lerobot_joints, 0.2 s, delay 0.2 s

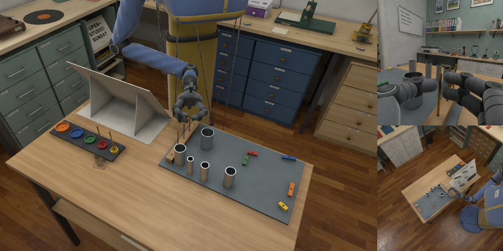R joints -19 24 -44 118 65 -2 93, 552 -223 111, 96 -28 0, -28 -96 0, 9, tips 0 -16 159, 15 16 160, -15 15 160. Torso joints 923. Base. Camera 1317 -474 853, -68 22 -70, 28 96 3
{"j1.pos": -18.5, "j2.pos": 23.8, "j3.pos": -44.3, "j4.pos": 117.6, "j5.pos": 65.4, "j6.pos": -1.7, "j7.pos": 92.8, "grip.pos": 6, "thumb_x.pos": 0.0, "thumb_y.pos": -16.0, "thumb_z.pos": 158.6, "index_x.pos": 15.2, "index_y.pos": 15.8, "index_z.pos": 160.2, "middle_x.pos": -15.2, "middle_y.pos": 14.9, "middle_z.pos": 159.8, "t1.pos": 922.9, "forward.pos": 0.0, "left.pos": 0.0, "turn_left.pos": 0.0}

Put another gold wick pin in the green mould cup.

{"j1.pos": -18.5, "j2.pos": 23.8, "j3.pos": -44.3, "j4.pos": 117.6, "j5.pos": 65.4, "j6.pos": -1.7, "j7.pos": 92.8, "grip.pos": 0, "thumb_x.pos": 0.0, "thumb_y.pos": -10.6, "thumb_z.pos": 158.7, "index_x.pos": 15.2, "index_y.pos": 8.3, "index_z.pos": 160.2, "middle_x.pos": -15.2, "middle_y.pos": 8.0, "middle_z.pos": 159.8, "t1.pos": 922.9, "forward.pos": 0.0, "left.pos": 0.0, "turn_left.pos": 0.0}
